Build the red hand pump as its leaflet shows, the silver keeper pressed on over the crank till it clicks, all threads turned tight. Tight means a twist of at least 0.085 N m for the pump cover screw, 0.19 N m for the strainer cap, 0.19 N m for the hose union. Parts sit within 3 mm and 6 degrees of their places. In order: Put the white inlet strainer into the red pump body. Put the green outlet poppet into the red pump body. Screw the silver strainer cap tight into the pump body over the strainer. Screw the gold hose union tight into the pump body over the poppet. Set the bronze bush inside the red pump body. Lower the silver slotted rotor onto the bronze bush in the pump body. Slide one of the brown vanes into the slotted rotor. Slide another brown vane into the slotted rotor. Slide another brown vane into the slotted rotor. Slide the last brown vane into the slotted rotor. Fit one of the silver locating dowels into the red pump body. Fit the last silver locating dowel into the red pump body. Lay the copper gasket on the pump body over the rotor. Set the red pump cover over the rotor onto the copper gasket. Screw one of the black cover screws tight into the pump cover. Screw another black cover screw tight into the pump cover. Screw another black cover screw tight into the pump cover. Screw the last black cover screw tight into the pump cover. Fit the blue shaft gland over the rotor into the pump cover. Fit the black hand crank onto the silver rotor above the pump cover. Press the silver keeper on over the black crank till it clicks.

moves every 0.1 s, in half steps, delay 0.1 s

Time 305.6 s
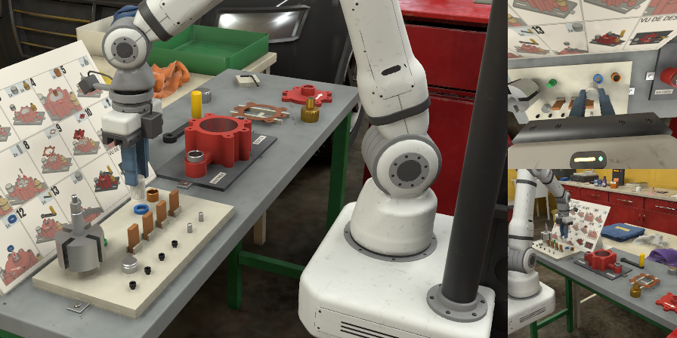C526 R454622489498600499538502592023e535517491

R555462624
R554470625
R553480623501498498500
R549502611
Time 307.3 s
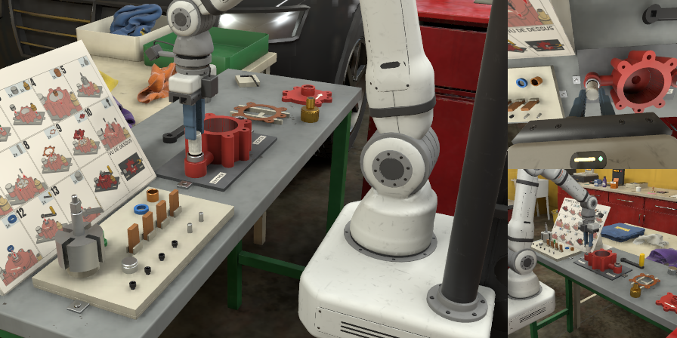C526 R473622533499600499537501593023e544515500

R501512498
R500512500
R500512500
R500510500
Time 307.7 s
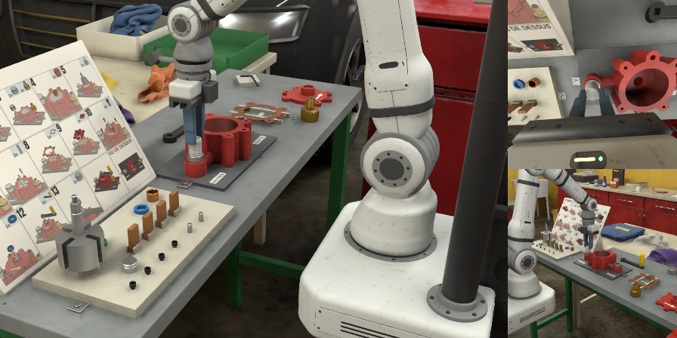C526 R473625533499600500537501593023e543515501

R500510500
R500512500
R500514500
R500512500
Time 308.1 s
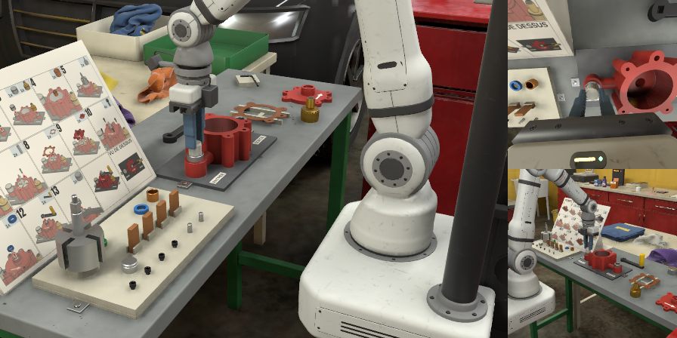C526 R473627533499600499537501593023e542515501

R500512500
R500510500
R500512500
R500512500
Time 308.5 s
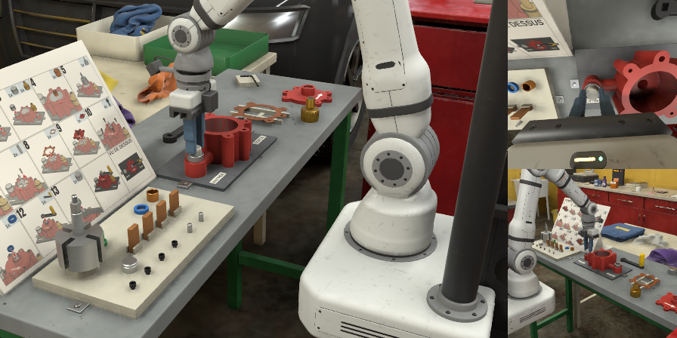C526 R473630533499600499537501593023e540516502

hold
hold
hold
R500500500500500500510
R500500500500500500507
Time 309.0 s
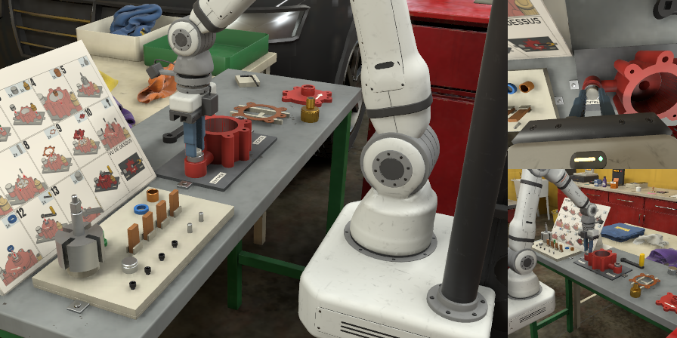C526 R473631533499600500537501593023e540516502

hold
hold
hold
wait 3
R499476497500502500500
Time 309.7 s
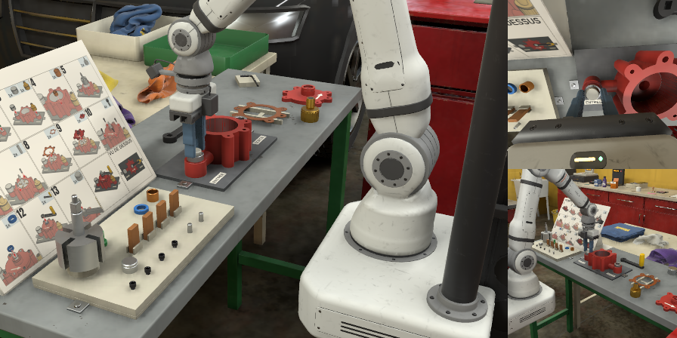C526 R473631533499600499537501593030e539516502

R496454488500506500500
R482448461502512501500
R469462429500520500500
R455478399500526500500
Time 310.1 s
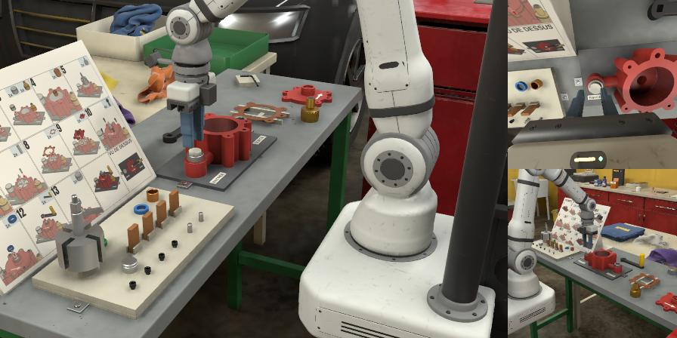C526 R472624530499600500541501591030e543515500

R446488382500528500500
R444496374498530499500
R443500373498532499500
R443502373497532501500
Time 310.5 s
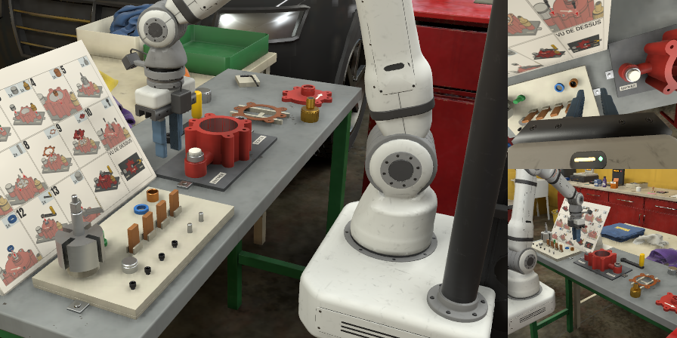C526 R461621508499600500558500582030e540515495

R444504371497532501500
R444508371497532501500
R445512376499530502500
R449518388499528502500
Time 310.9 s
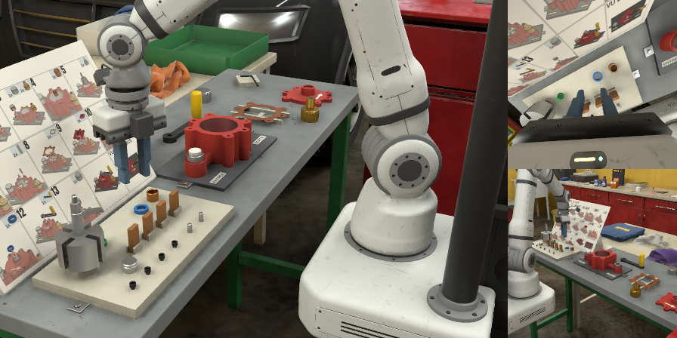C526 R450622482500600500574501567030e531518488

R459526406497524501500
R473536441498518499500
R486540470498510499500
R495528490499504502500
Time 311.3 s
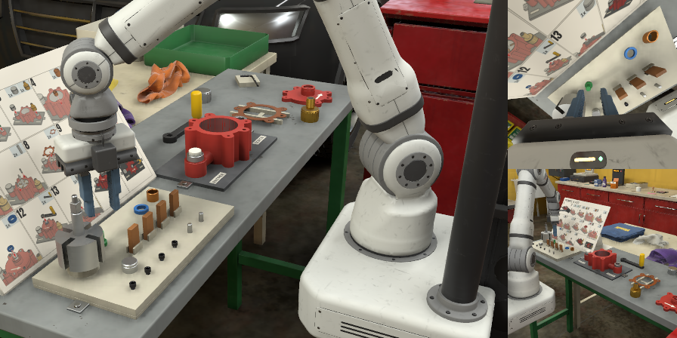C526 R442626463500600500584500553030e521523481

R499512497499502502500
hold
hold
hold
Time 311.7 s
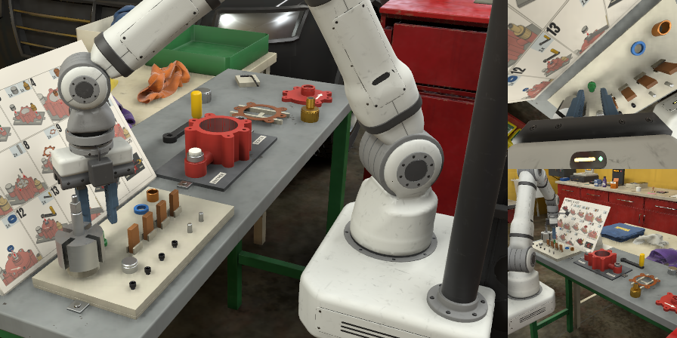C526 R441630462499600499586501552030e519524480

R498510499500500500494
R498520499
R498526499
R500522500
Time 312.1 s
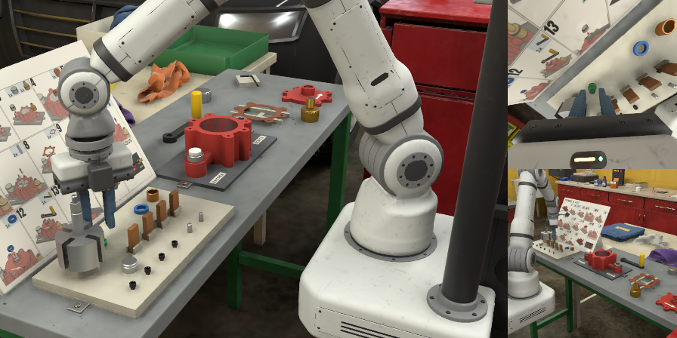C526 R441633462499600499586501552024e518524480

R500512500
hold
hold
R500500500500500500476
hold
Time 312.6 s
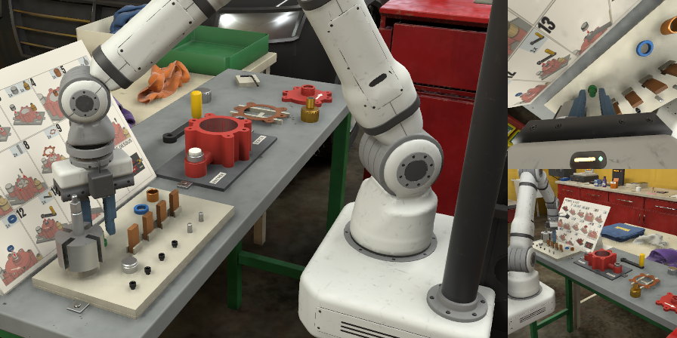C526 R441635462499600499586501552024e516525480

hold
hold
hold
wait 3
R503478507
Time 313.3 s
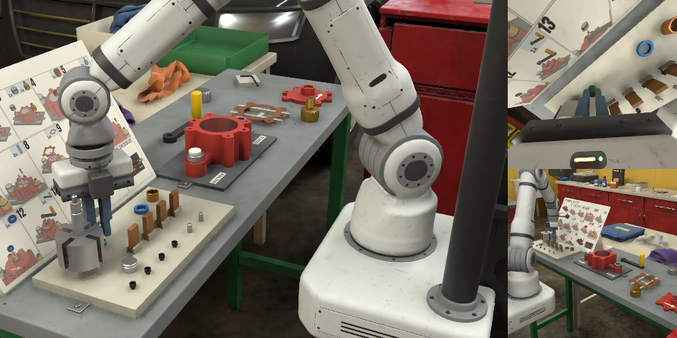C526 R441635462499600499586501552010e516525480

R507456519
R522444549
R536448579
R546456604500498500500
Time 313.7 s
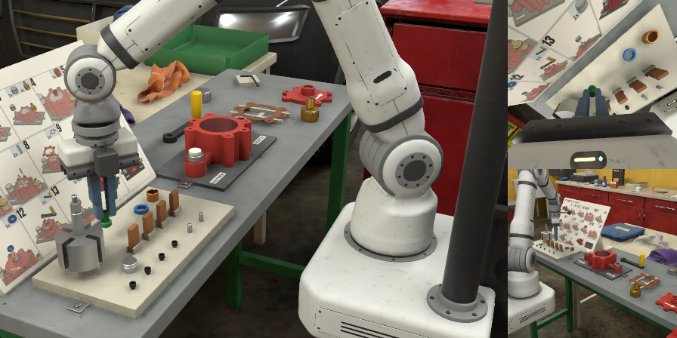C526 R444627468499600499586501552010e521522482

R551464614
R554474621
R554478621
R555482624
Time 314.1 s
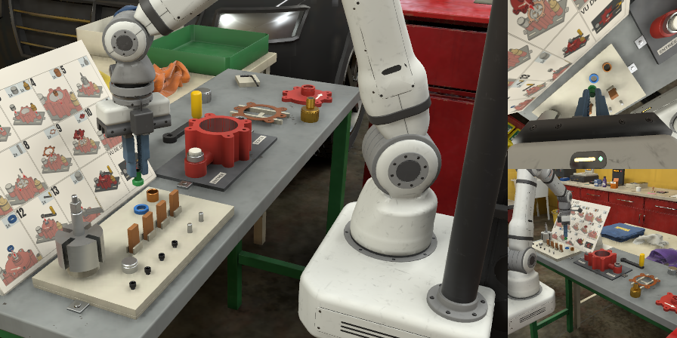C526 R454620491499600499585502552010e534517490

R555484624
R555486624
R555486624503498499500
R553488623
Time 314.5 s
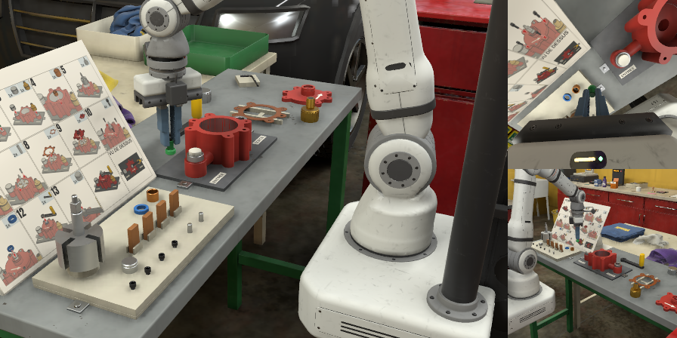C526 R465617516498600499585502552010e543515496

R555492624
R554494625
R556494626
R554498625501498498500
